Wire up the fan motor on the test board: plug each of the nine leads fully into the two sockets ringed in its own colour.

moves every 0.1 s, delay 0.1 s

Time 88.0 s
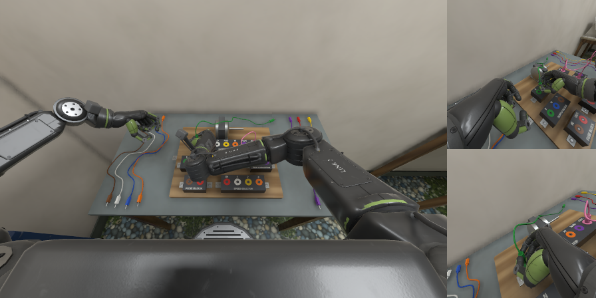C556 R467621349444558559572499570000t519534606i519556607m505533590r490543556l478542551e549581309 L434607337553581475458500409012t517472606i518434608m506456574r490460566l479461559e368563259 E500556

hold
hold
hold
hold
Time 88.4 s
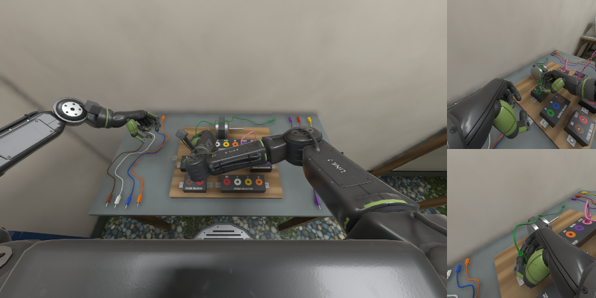C556 R467621349444558559572499570000t519534607i519556607m505533590r490543556l478542551e549581309 L434607337553581475458500409012t517472606i518434608m506456574r490460566l479461559e368563259 E500556

hold
R501501499503500501500e500507497
R501503498507499501500e501515493
R501505498509499501500e501520490
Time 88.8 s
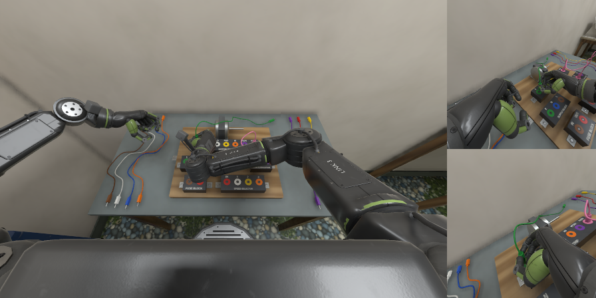C556 R467622349443556560572497570000t520534607i519556607m505533591r490543556l478542551e550582309 L434606337553581475458499409012t517472606i518434608m506456574r490460566l479461559e368563259 E500556

R502505498509500501500e501520489
R502505498507500501500e501517490
R501504499e501512492
R501503499e500509494
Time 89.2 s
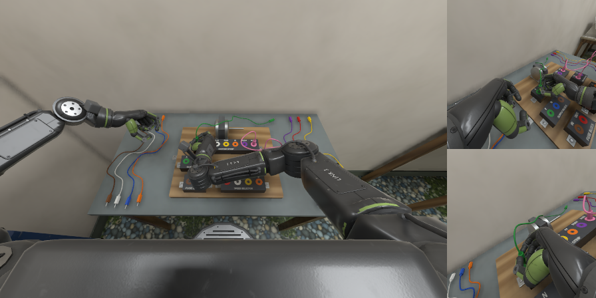C556 R467624348443549566571490569000t520534607i519556607m505533591r490543556l478542551e550590305 L434606337553581475458500409012t517472606i518434608m506456574r490460566l479461559e368563259 E500556

R501502499e500507495
R501502499e500507495
R501502499e500508494
R501503499e500508494
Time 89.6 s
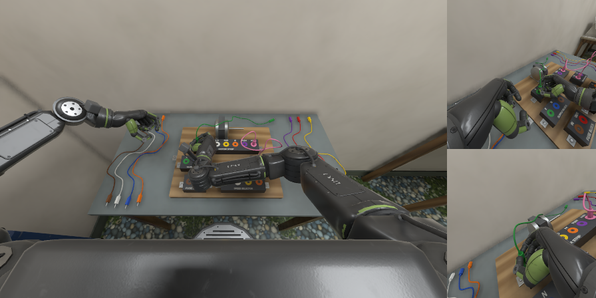C556 R467625349443548566572490569000t520534606i519556607m505533591r490543556l478542551e551594302 L434606337553581475458500409012t517472606i518434608m506456574r490460566l479461559e368563259 E500556

R501499499e498497502
hold
hold
R500499499
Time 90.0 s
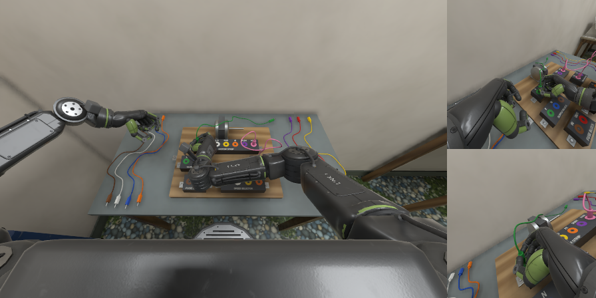C556 R467625349443548566572490569000t520534606i519556607m505533591r490543556l478542551e551594302 L434606337553581475458499409012t517472606i518434608m506456574r490460566l479461559e368563259 E500556

hold
hold
hold
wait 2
R501491498e501503498
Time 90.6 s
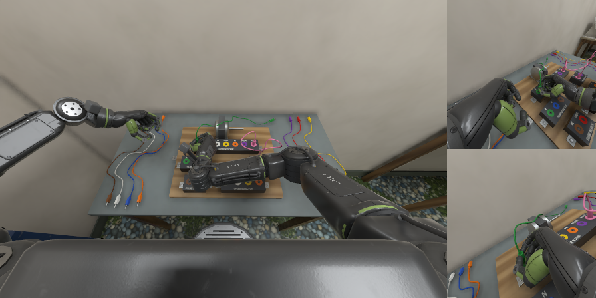C556 R467625349443548566571490569000t520534606i519556607m505533591r490543556l478542551e551594302 L434606337553581475458499409012t517472606i518434608m506456574r490460566l479461559e368563259 E500556

R502484498e503506496
R502487498e502504497
hold
hold
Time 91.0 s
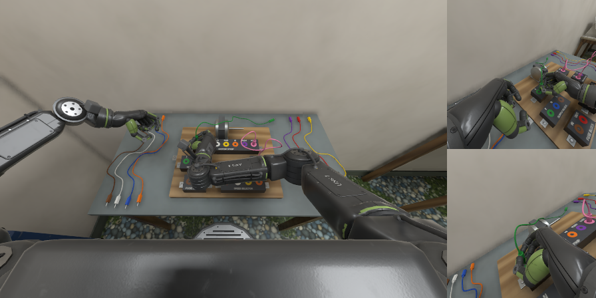C556 R467621348443549566571490569000t520534606i519556607m505533591r490543556l478542551e552595301 L434606337553581475458500409012t517472606i518434608m506456574r490460566l479461559e367563259 E500556

hold
hold
R501499500502500499500
R501502500504500498500e498505496
R501504500505500498500
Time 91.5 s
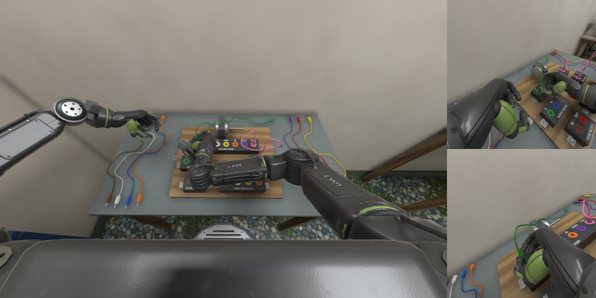C556 R467621348443548567571488569000t520534606i519556607m505533591r490543556l478542551e552595301 L434606337553581475458500409012t517472606i518434608m506456574r490460566l479461559e368563259 E500556

R501505499506499498500e499508494
R502504499506499498500e499509493
R502504499e499508493
R501503500e499507493
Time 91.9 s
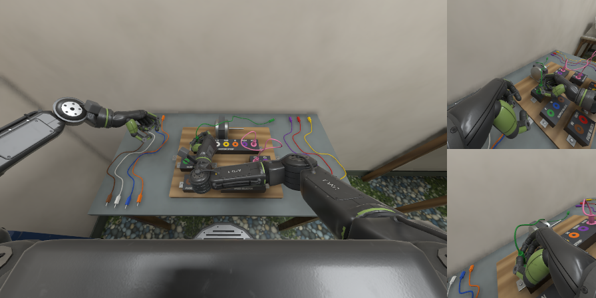C556 R468623349444544570570480568000t520534606i519556607m505533591r490543556l478542551e552599298 L434606337553581475458499409012t517472606i518434608m506456574r490460566l479461559e368563259 E500556

R501503500e499507494
R501502499e499507494
R501501499e499507494
R501501499e499507494
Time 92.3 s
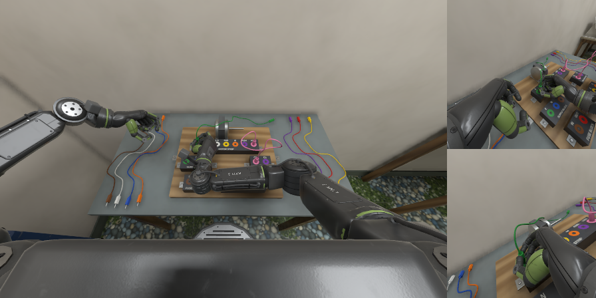C556 R468625349444544570570480568000t520534606i519556607m505533591r490543556l478542551e552602295 L434606337553581475458499409012t517472606i518434608m506456574r490460566l479461559e368563259 E500556

R501502499500500499500e498506494
R501501499499500498500e498505495
hold
hold
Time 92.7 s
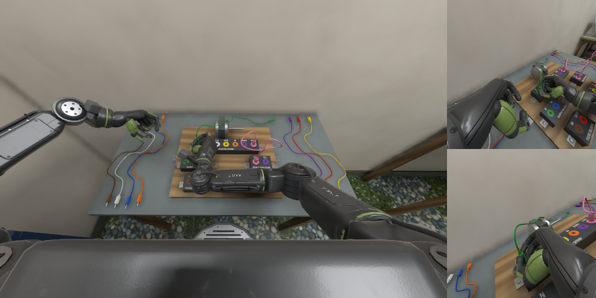C556 R468626349445546570570480568000t520534606i519556607m505533591r490543556l478542551e552604293 L434606337553581475458500409012t517472606i518434608m506456574r490460566l479461559e368563259 E500556

R501500499
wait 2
R501502499498500499500
R501504499497500497500
R501504499497500497500
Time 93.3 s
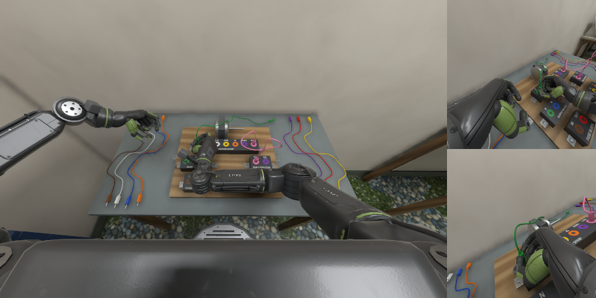C556 R468626349445547569570480569000t520534606i519556607m505533591r490543556l478542551e552604293 L434606337553581475458500409012t517472606i518434608m506456574r490460566l479461559e368563259 E500556

R501504499497500498500
Rm501502508
Rm501504509
Rm501505510
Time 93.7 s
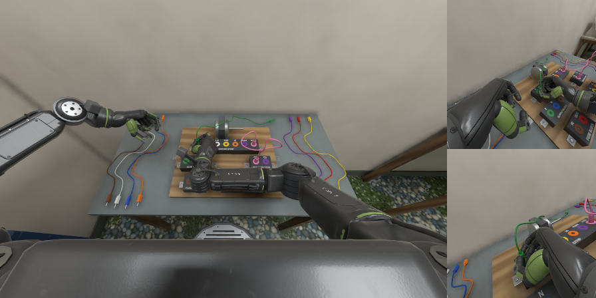C556 R468627349447551567569481569000t520534606i519556607m505533593r490543556l478542551e551604293 L434606337553581475458500409012t517472606i518434608m506456574r490460566l479461559e368563259 E500556

Rm500506510
R501502499t499508496i501492495m500502503
Rt500503498i501497498m499501501
Rt500499500i500501500m499500499
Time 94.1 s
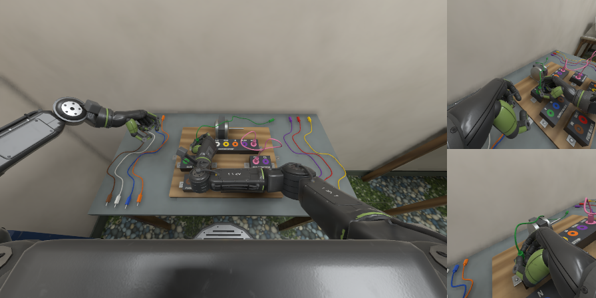C556 R468627349447551567569481569000t521534607i519556607m507534597r490543556l478542551e551604293 L434606337553581475458500409012t517472606i518434608m506456574r490460566l479461559e367563259 E500556

Rt500496501i500503500
Rt499495500i499504500
R501501499500501500500
Rt499499499i500504500m500501494r500498502l500499502
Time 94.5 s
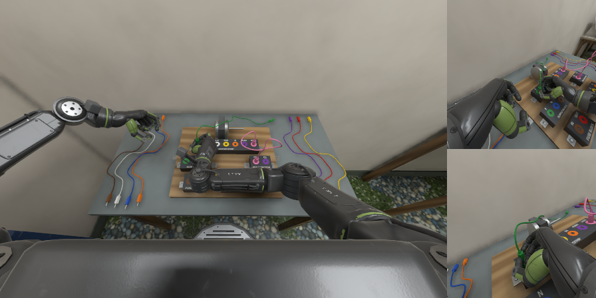C556 R468627349447552567569480569003t521530607i518560607m506534596r490543556l478542551e551604293 L434606337553581475458500409012t517472606i518434608m506456574r490460566l479461559e368563259 E500556

Rt498501499m500504486r500499503l500499504
Ri500502500m500503489l500498504
R501499500498500501500t499501500r500500502l500499504
R502496500495501501500m500501498r500500502l500499504
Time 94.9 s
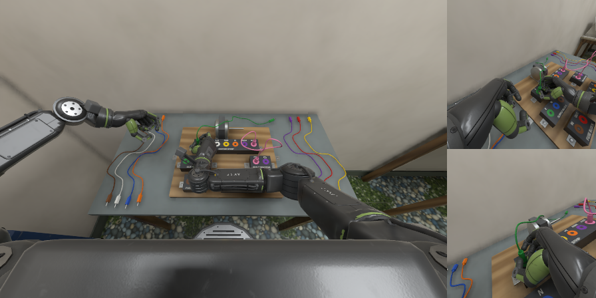C556 R468627349448552567570481569005t519530606i518563607m507537584r490542559l479540554e551604293 L434606337553581475458500409012t517472606i518434608m506456574r490460566l479461559e368563259 E500556

R502491500489502501500m500501498l500499505
R500486500485502502500m500502497r500499502l500500503
R499486499486501501500m500502497r500498503e495493507
R500490499489501501500t499500500m500502497r500498503e495493506
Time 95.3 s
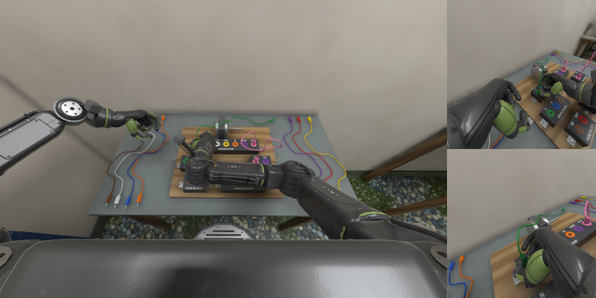C556 R468624349448563558571494570006t519530606i518563607m507539581r490542561l478539559e550603294 L434606337553581475458499409012t517472606i518434608m506456574r490460566l479461559e368563259 E500556

R500495499494501501500m500502497r500499503
R501497499m500502497
Rm500502497r500500502l501500501
R501499499m500502497
Rt500505500i500496501
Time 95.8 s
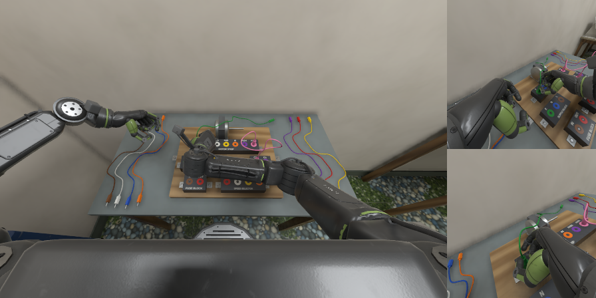C556 R468623348448567554572500569007t518530606i518563607m507542576r490540565l479539559e549602295 L434606337553581475458499409012t517472606i518434608m506456574r490460566l479461559e368563259 E500556

hold
Ri500495500
Rt500502500i501495500
Ri501495500
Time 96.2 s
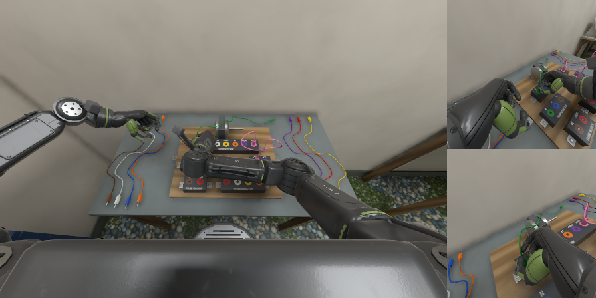C556 R467623348448567554572500569001t518535606i518559608m507543574r490540566l479539560e549602295 L434606337553581475458500409012t517472606i518434608m506456574r490460566l479461559e368563259 E500556

Rt500502500i501495500
Rt500502500i501495500
Rt500503500i501495499
Rt500503500i500495499
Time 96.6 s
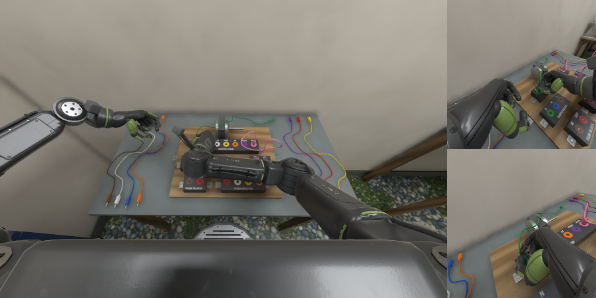C556 R467623348448567554572500569000t518537607i520553609m507543574r490540566l479539560e549602295 L434606337553581475458500409012t517472606i518434608m506456574r490460566l479461559e368563259 E500556

Rt500505499i500495498
Ri500499499
Rt500505496i501494496
R501501499t501515490i503485489m500500498r500500498l500500498
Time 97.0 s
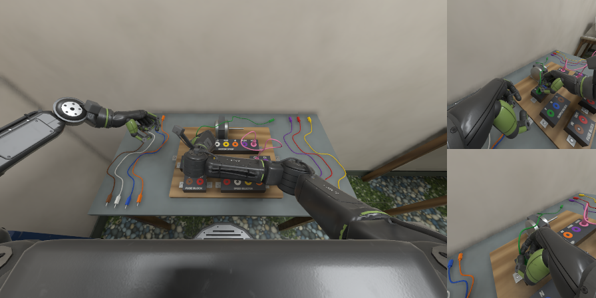C556 R467623348448567554572500569000t518538607i519553609m507543574r490540566l479539560e549602295 L434606337553581475458500409012t517472606i518434608m506456574r490460566l479461559e368563259 E500556

R501503500t502517489i504483488m500500497r500500497
R501504499t501512493i503488492m500500497l501500497
R501506499t501515491i503486490m500500497r500500497
R502508499t501517490i503484489m500500497r500500497l501500498
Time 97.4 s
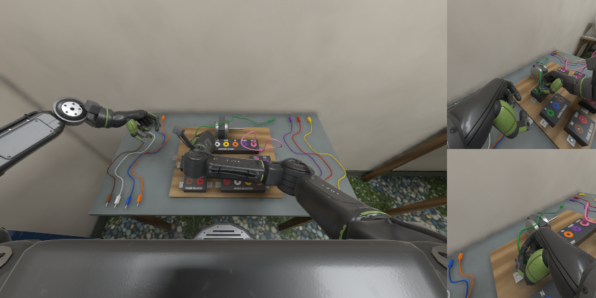C556 R467623349448566554572500569000t519539606i519551607m507543571r490540563l479540557e549602295 L434606337553581475458500409012t517472606i518434608m506456574r490460566l479461559e368563259 E500556

R502510499t502519488i504482487m500500497l500500498
R502512499499500499500t502520487i504481486m500500497r500500497l500500498
R502514499t501517489i503484488m500500497l500500498
R503516499t501515492i503486491r499501498l500501498
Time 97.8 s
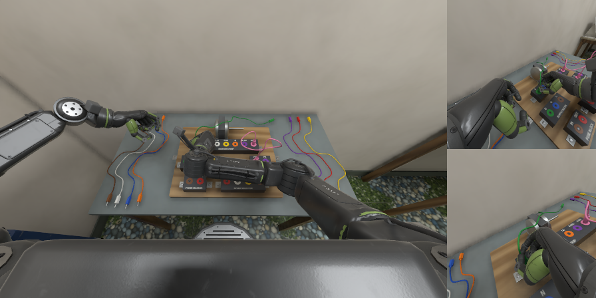C556 R467624349447566554572500570000t519540605i520550606m507543567r491540560l479540555e549603295 L434606337553581475458500409012t517472606i518434608m506456574r490460566l479461559e367563260 E500556

R503518499t500512495i502489494m500501499
R503519499t499509497i501491496m500501500r499502500l500501500
R501499500499500499500t499506499i501494498m500501502r500501501l500500501
Rt499503500i500497500m500500503r500500502l500499502
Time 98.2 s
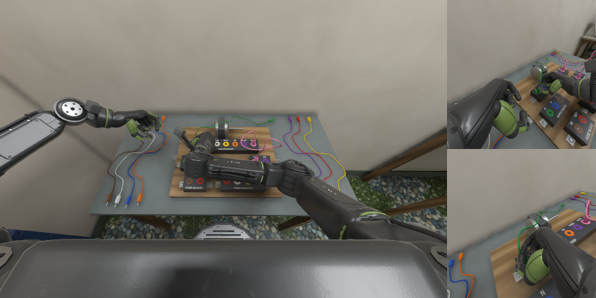C556 R467625349448566554572500570000t519539605i520551606m507544566r490541559l479541553e549603295 L434606338553581475458500409012t517472606i518434608m506456574r490460566l479461559e367563260 E500556

Ri500496498m500500503r500500503
Rt499505498i500495498l501499502
Ri501494497
R500499498t500506497
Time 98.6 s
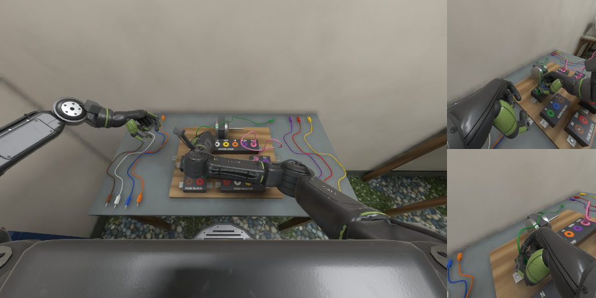C556 R467624349448566554572500570000t518538606i519552608m507544569r490541562l479540556e549603294 L434606337553581475458500409012t517472606i518434608m506456574r490460566l479461559e367563259 E500556

Rt500504498i501495498m500500501
R501499498t499503498i500496498
R501499498499500499500t499499499i499501499m500499502r500499501l500500501
Rt499494500i498509499m499499503r500500502l500500502
R501499499500500500500t499491500i498513499m499500504r500500502
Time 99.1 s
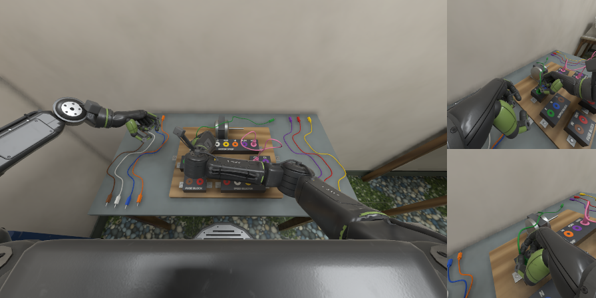C556 R467624348448567553572500570000t518538606i519552608m507544570r490541562l479539556e549603294 L434606337553581475458499409012t517472606i518434608m506456574r490460566l479461559e367563259 E500556

Rt499491501i498512500m500500502r500500502l500500502
Rt500494500m500500502r500500502
Rt500498500i500502500m500500501
Rr500499501
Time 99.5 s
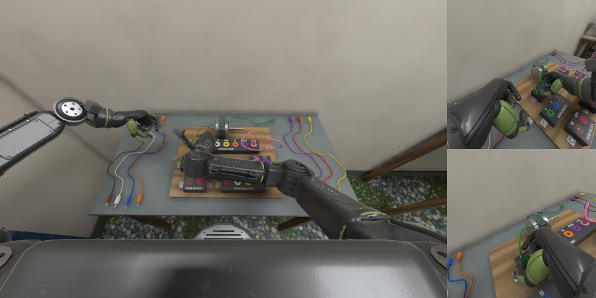C556 R467624348448567553572500570011t517528607i517566608m506543574r490541565l478539559e549603294 L434606337553581475458499409012t517472606i518434608m506456574r490460566l479461559e368563259 E500556

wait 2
R501498499
R501496499
R502492498
R504486496
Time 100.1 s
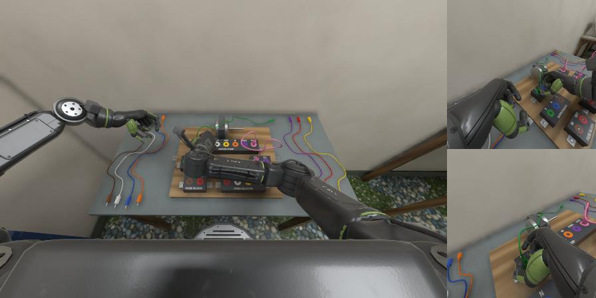C556 R468623348448567553572500570012t517528606i518566607m506543574r490540566l478539559e549603294 L434606337553581475458500409012t517472606i518434608m506456574r490460566l479461559e368563259 E500556

R508479494500499499500e504493506
R512470494498498498500e508489510
R518464496495495496500e512485513
R524460501492491492500e518479517
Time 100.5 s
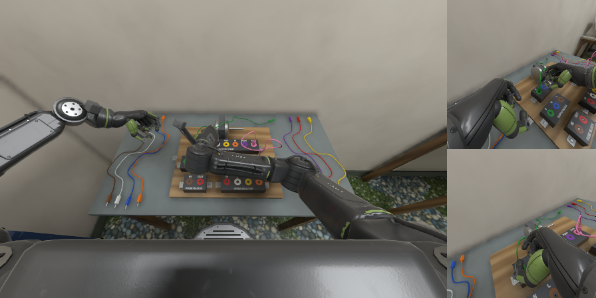C556 R472613346448569550570500571012t517528606i518566607m506543574r490540566l478539559e552600297 L434606337553581475458500409012t517472606i518434608m506456574r490460566l479461559e368563259 E500556

R530460507490488488500e522472520
R535461513488485485500e527463522
R540464518487483483500e534451522
R545469520487482482500e536451516
